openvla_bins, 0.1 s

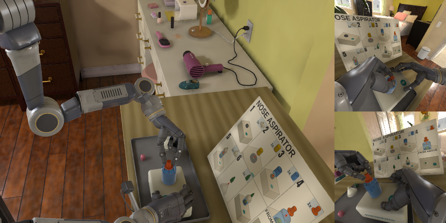R 12 239 923, 6 -9 99, 98 -18 -8, 71, tips 15 4 124, 21 90 125, 4 89 125, -12 90 122, -22 83 110. L 7 148 934, -12 99 -10, -99 -11 12, 3, tips 15 -34 124, 16 -59 125, 6 -45 63, -10 -43 56, -22 -42 51. Base. Camera 861, 1 -77 -64

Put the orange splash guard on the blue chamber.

128 128 128 128 128 128 189 128 128 128 128 128 128 128 128 128 127 129 128 128 128 128 128 130 130 128 128 128 0 128 128 128 128 128 128 128 128 128 128 128 128 128 128 128 128 128 128
